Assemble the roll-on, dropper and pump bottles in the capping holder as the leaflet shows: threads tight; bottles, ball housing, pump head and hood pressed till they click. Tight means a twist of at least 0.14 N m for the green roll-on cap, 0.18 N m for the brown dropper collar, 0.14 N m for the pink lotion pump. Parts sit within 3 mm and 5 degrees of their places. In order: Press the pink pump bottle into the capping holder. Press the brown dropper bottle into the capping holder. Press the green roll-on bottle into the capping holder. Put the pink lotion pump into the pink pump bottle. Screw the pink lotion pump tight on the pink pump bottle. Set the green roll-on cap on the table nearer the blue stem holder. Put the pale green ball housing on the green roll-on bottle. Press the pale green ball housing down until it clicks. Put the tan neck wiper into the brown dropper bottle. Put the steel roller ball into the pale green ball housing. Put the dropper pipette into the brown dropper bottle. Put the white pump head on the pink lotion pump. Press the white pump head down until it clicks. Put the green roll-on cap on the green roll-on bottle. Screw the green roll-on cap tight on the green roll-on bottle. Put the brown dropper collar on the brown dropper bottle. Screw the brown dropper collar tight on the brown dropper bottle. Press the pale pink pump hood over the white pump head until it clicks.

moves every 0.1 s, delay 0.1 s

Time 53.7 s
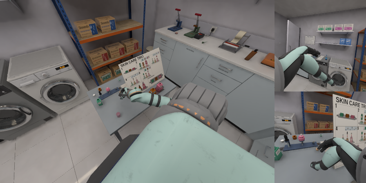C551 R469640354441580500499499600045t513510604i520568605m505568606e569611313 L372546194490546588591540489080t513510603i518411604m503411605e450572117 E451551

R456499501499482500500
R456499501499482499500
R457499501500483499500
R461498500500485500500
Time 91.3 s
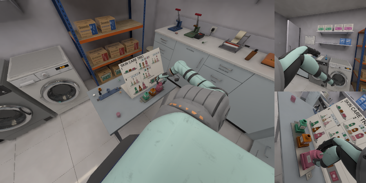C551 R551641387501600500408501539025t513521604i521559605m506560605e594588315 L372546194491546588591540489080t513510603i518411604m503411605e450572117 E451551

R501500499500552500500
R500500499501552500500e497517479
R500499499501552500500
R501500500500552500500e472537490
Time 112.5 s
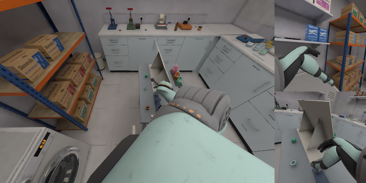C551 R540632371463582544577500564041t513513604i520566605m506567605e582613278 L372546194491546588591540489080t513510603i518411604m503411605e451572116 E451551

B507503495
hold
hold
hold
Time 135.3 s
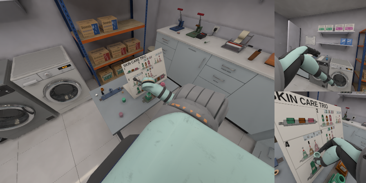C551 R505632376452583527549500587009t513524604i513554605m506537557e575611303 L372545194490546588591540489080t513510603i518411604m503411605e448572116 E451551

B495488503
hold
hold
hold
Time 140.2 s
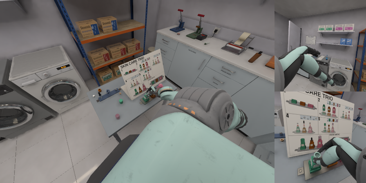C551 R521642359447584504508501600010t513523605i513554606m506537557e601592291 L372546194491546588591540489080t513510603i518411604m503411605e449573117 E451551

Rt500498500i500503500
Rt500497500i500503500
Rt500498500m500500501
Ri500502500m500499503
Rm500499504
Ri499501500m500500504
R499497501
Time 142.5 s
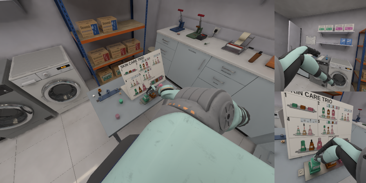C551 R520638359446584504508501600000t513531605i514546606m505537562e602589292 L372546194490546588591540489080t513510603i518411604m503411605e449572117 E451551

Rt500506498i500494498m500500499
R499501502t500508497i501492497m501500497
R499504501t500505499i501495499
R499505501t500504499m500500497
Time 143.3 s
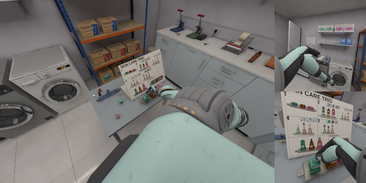C551 R520640360446584504508500600000t514535604i515542605m505537558e601590293 L372546194490546588591540489080t513510603i518411604m503411605e449572118 E451551

R499516501m500500498
Rm500500498
Rt499506498m500500498
R500501504499500500500m500500498
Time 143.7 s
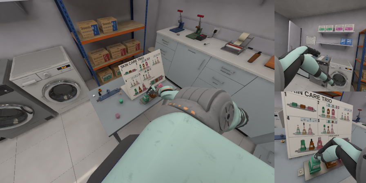C551 R521640361445584505508499600000t515536604i515542605m505537555e601591294 L372546194491546588591540489080t513510603i518411604m503411605e449572119 E451551

Rm500501498
hold
Rt499509497
hold
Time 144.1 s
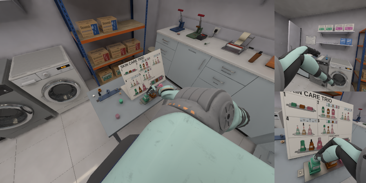C551 R521640360445583504508500600000t514534605i514541605m505538553e602590292 L372546194491546588591540489080t513510603i518411604m503411605e449572117 E451551

R499501501
R499500501
R495495501500501500500t499504498i500497499m500499501
R488490500500502500500t499493500i499508501m500499505
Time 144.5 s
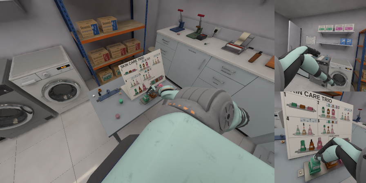C551 R520639360445584504508500600000t513534604i514542605m505538553e602590292 L372546194491546588591540489080t513510603i518411604m503411605e449572117 E451551

R475493497500507500500t500484500i499518500m500500507
R462500494500513500500t500483500i499518500
R454505492500517500500m500500502
R452507492500519500500t500494500m500500502e433553485
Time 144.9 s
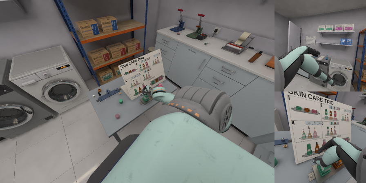C551 R508638358446583512522500597014t513521604i513558606m505538559e592603290 L372546194490546588591540489080t513510603i518411604m503411605e449572117 E451551

R451508493500519500500e428543486
R451509496500519500500m500500502e426533487
R452511499500519500500e432522498
R453511502500519500500m500500501e441513512
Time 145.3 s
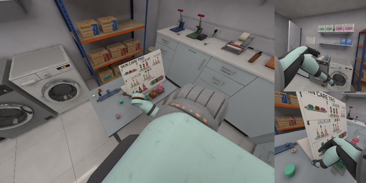C551 R487643355452583527550500587020t513517604i513561606m505537561e561622284 L372546194490546588591540489080t513510603i518411604m503411605e450573117 E451551

R455512509501519500500e441507515
R459513516501519500500e439502511
R470515521500518501500m500499501e447497510
R483516526500517501500e459494513
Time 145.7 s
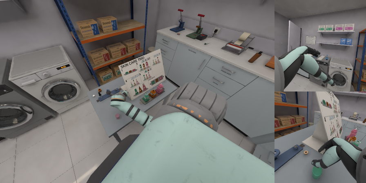C551 R469648360462583541572499569020t513517604i513562606m505537561e534626288 L372546194490546588591540489080t513510603i518411604m503411605e450572117 E451551

R495513525500512501500
R503510521500507500500
R505506513500504500500
hold
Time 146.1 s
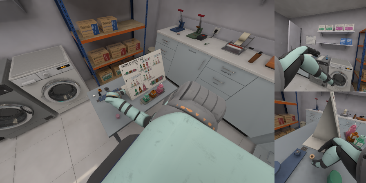C551 R466654370469583547583499556019t513517604i513562606m505536562e522624294 L372546194491546588591540489080t513510603i518411604m503411605e450572117 E451551

hold
hold
R501499501
hold
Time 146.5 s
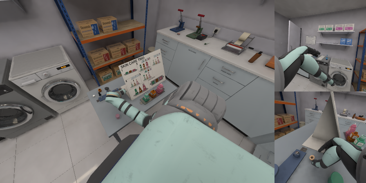C551 R467654370469582547583499556019t513517604i513562606m505536562e521623294 L372546194491546588591540489080t513510603i518411604m503411605e450572117 E451551

hold
R502499502
hold
hold
R501500500
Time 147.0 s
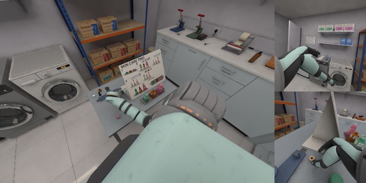C551 R467654370469582547583499556019t513517604i513562606m505536562e522623294 L372546194491546588591540489080t513510603i518411604m503411605e450572117 E451551

hold
R500502502t500504500i500496500
R498509506i500495499m500500499
R496514508499500501500t500501500i500498500m500501500
R495513508t500501500i500498500
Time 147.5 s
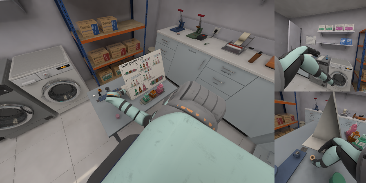C551 R466656371469582547583499556016t513519604i513559605m505536562e521623296 L372546194491546588591540489080t513510603i518411604m503411605e450572117 E451551

R497509506t500505499i500495499m500500499
R499504503t500501500i500499500m500500501
hold
Rm500500501
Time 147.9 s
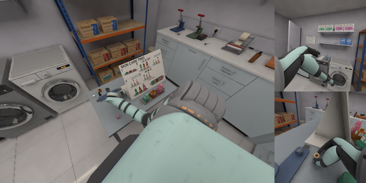C551 R465661373468583546583500556011t513522604i513555605m505537562e520622298 L372546194491546588591540489080t513510603i518411604m503411605e450572117 E451551

Rt500503500i500496500
R501499501t500505500
Ri500495500
Rt500504500i500495500
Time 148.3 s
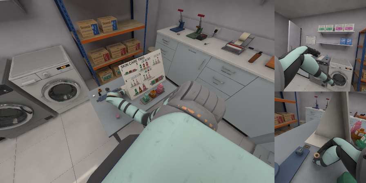C551 R465660374468583546583501556009t513524604i513554605m505537563e520622298 L372546194491546588591540489080t513510603i518411604m503411605e450572117 E451551

Rt500501500i500499500
Rt500504499i500496499m500500498
Rm500500497
Rt500506498i501494498
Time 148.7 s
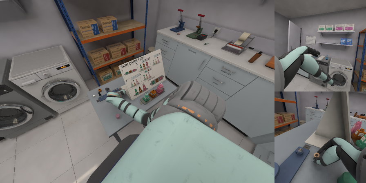C551 R465660374468583546583501556007t513525605i513553606m505537562e520622298 L372546194491546588591540489080t513510603i518411604m503411605e450572117 E451551

Rt500506499m500500497
Rm500500497
hold
hold
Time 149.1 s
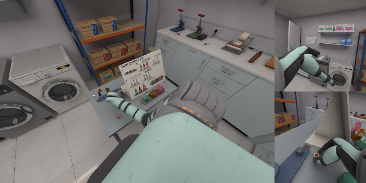C551 R465660374468583546583501556006t513526605i513552605m506537558e520622298 L372546194491546588591540489080t513510603i518411604m503411605e450572117 E451551

hold
R500499500
hold
hold
R501492499500499500500
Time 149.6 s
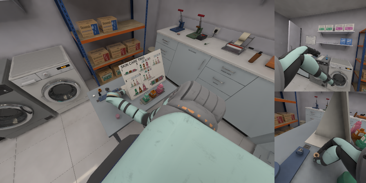C551 R465660373468583546583501556006t513526605i513552605m506537557e520622298 L372546194491546588591540489080t513510603i518411604m503411605e450572117 E451551

R501485496500498500500
R502482487499496499500e508503491
R504481477498492498500e515505486
R509481471497488498500m500500499e523507481
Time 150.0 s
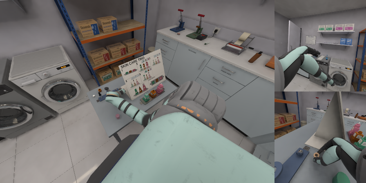C551 R465656372467583546582500558006t513526605i513552605m506537557e521623295 L372546194491546588591540489080t513510603i518411604m503411605e450572117 E451551

R515483469496485497500e530507480
R525484475496483496500e540505488
R534485483496483496500t501506498m500500499e548501496
R539488491496483495500e550498501
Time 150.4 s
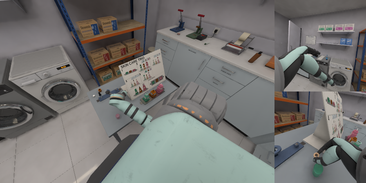C551 R469649359463586535569500572006t513526605i513552605m506537557e535626289 L372546194491546588591540489080t513510603i518411604m503411605e450572117 E451551

R540489497497483495500e551494504
R541489502497483495500e552489508
R541489506497483495500e552483511
R540489510497483495500e552478514
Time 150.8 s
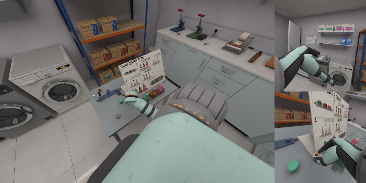C551 R488643355462591519545500589006t513526604i513552605m506537556e557623290 L372546194491546588591540489080t513510603i518411604m503411605e450572117 E451551

R539489512498483495500e552473517
R539489513498484495500e551467517
R539490515499484495500e549461516
R538490516499483494500
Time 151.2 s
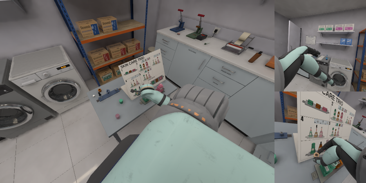C551 R506638359466594507521501598006t513526604i513552605m506537556e580611297 L372546194491546588591540489080t513510603i518411604m503411605e450573117 E451551

R537490516499483494500
R537492515500484495500
R537495515500484495500
R533501514500486495500
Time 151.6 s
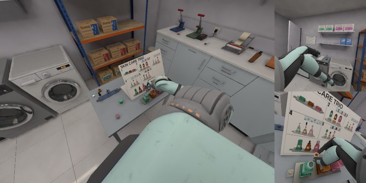C551 R522635365473596498495501600006t513526604i513552605m506537556e598591302 L372546194491546588591540489080t513510603i518411604m503411605e449572117 E451551

R528506512501489496500
R518511508501493498500
R507514504500497499500
R501509502500499499500
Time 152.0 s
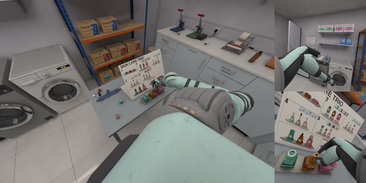C551 R535637370479598495478501598006t513526604i513552605m506537556e604580303 L372546194491546588591540489080t513510603i518411604m503411605e449572117 E451551

R500503501
hold
R499499500
R499499500
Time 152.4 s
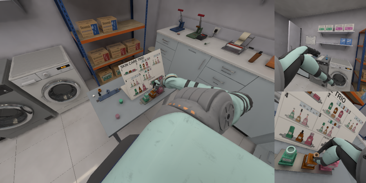C551 R535640370480598495477501597006t513526604i513552605m506537556e604581302 L372546194491546588591540489080t513510603i518411604m503411605e449572117 E451551

R499502501
R500505501
R500504501
R499502501
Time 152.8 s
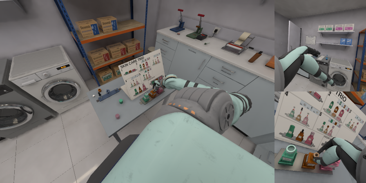C551 R535642370480598495478501597006t513526604i513552605m506537556e603581302 L372546194490546588591540489080t513510603i518411604m503411605e449572117 E451551

R497500500
R497499500
R497499500
R498500500500500501500
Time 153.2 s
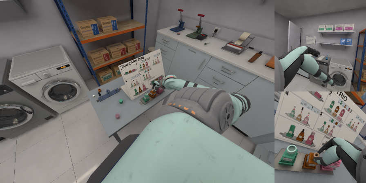C551 R535642370480598495478501597006t513526604i513552605m506537556e603582302 L372546194490546588591540489080t513510603i518411604m503411605e449572117 E451551

R500501501499500507500
R502501501497499513500
R503501501496499516500
R504502501496500517500
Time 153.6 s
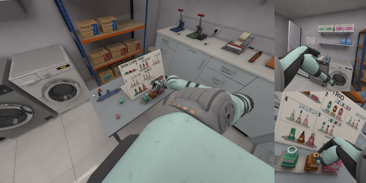C551 R535642370467594492477500597006t513526604i513552605m506537556e604581302 L372546194491546588591540489080t513510603i518411604m503411605e449572117 E451551

R503503501496500517500
R503503501496500515500t499505499i501493499e503474517
R504502502498501509500
R502502502e500499501
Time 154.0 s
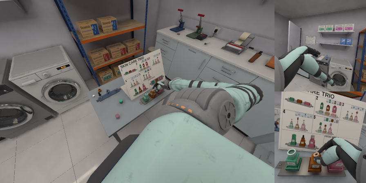C551 R536643370446583487477500597005t513527604i513552605m506537556e606571306 L372546194490546588591540489080t513510603i518411604m503411605e449572117 E451551

Rt500502500i500496499
Rt500503499
Rt500504499i500496499
hold
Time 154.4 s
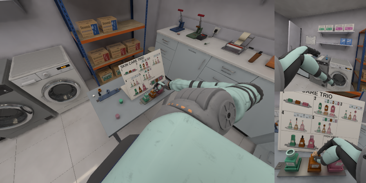C551 R536643371445583487477500597001t513529604i513549605m506537556e606571306 L372546194491546588591540489080t513510603i518411604m503411605e449572117 E451551

R500501500499500500500e500502498
R500501500498500506500e499512491
R501501501497500512500
R501500501496499516500i501496499
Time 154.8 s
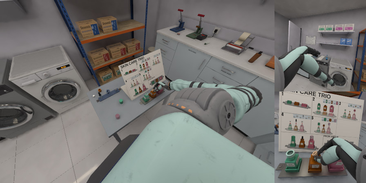C551 R536644371442580486478500597000t513531603i513548605m506537556e606573305 L372546194490546588591540489080t513510603i518411604m503411605e450573117 E451551

R501500500496499517500
R500500500496500517500
R499499500496500517500t500501500i500497499
R500499500496500517500t500502500m500500501
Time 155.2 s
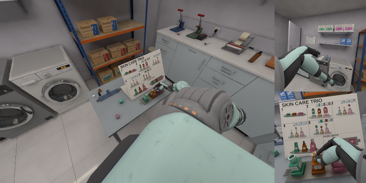C551 R536644371422560481477501597000t513531603i514548605m506537556e600591294 L372546194490546588591540489080t513510603i518411604m503411605e449573117 E451551

R501500500497500516500
R501501500498500511500
hold
Ri500499500
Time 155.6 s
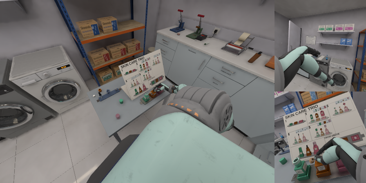C551 R537643371412544480477499597000t513532604i514546604m506537557e595600291 L372547194491546588591540489080t513510603i518411604m503411605e450573117 E451551

R501500503t500501500i500499500
Rt500502500i500498500
Rt500502499i500498499
Rt500502499i500498499m500500499
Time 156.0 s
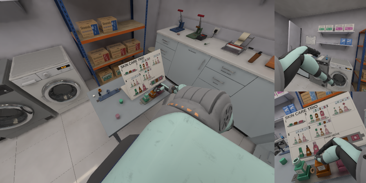C551 R536643370412544480477499597000t513533604i514545604m506537557e594600291 L372546194491546588591540489080t513510603i518411604m503411605e450573117 E451551

Rt500502499i500498499
hold
Rt500502500
hold
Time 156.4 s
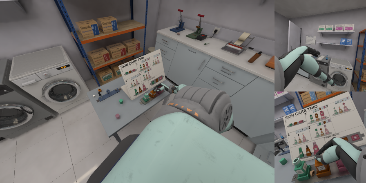C551 R536643370412543480477499597000t513534603i514544604m506537556e594600291 L372546194491546588591540489080t513510603i518411604m503411605e450573117 E451551

Rt500501500i500499500
Rm500500501
R501498503i500499500
R501489503t500497500i500503500m500500502
R501480503499499497500t500491501i499509501
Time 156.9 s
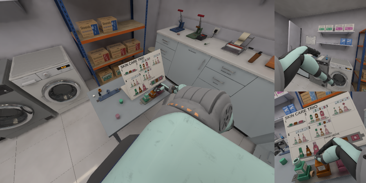C551 R536642370412543480477499597000t513533604i514544604m506537557e594600291 L372546194491546588591540489080t513510603i518411604m503411605e450573117 E451551

R498482500501498491500t500487501i499514501m500500502
R494489496503498485500
R492493494504497482500m500500502
R491496495505497481500
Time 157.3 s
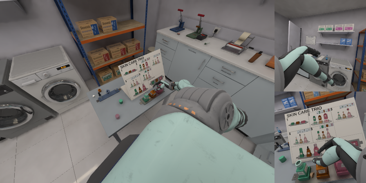C551 R536636370419554479476501597011t513523604i513556605m506537559e601591291 L372546194490546588591540489080t513510603i518411604m503411605e449573117 E451551

R491498495505498481500m500500502
R491499495505498482500e512448531
R491499494504497483500m500500502e505451533
R491500494504497484500e500478517
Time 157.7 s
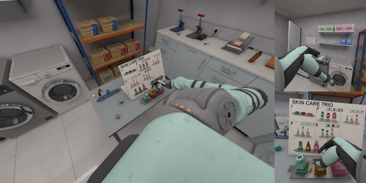C551 R533636367441579482472501596015t513520604i513559605m506537561e607572302 L372546194490546588591540489080t513510603i518411604m503411605e449572117 E451551

R491500494505497484500
R492500495506498483500
R493500496506498482500
R493500497506498482500
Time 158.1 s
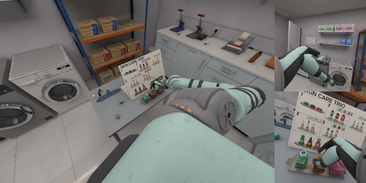C551 R530637364463592487468501595015t513520604i513559605m506537562e607572303 L372546194490546588591540489080t513510603i518411604m503411605e449573117 E451551

R493501497506498482500
R493502497506497482500
R493502497507497482500
R494503497507498482500
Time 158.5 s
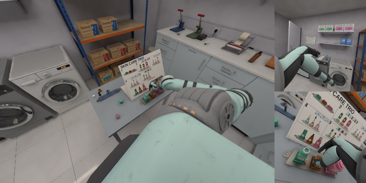C551 R528639363489599496465500594015t513520604i513559605m506537562e604578305 L372546194490546588591540489080t513510603i518411604m503411605e449573117 E451551

R495507497505498486500
R497512498502499492500
R499510499501500497500
hold
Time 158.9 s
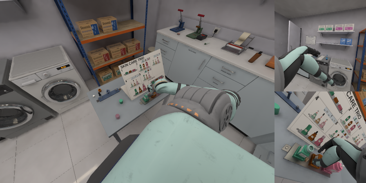C551 R527643362506600502463500593015t513520604i513559605m506537562e600584308 L372546194491546588591540489080t513510603i518411604m503411605e450573117 E451551

R500500501
hold
hold
R499505501
R500512501500499499500
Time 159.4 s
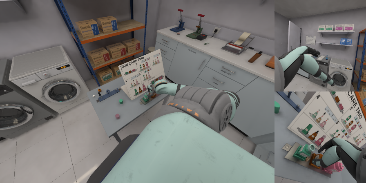C551 R527643362506600503463500593015t513520604i513559605m506537562e599585308 L372546194490546588591540489080t513510603i518411604m503411605e449573117 E451551

R500517501
R500519501
R501518501
R501516501
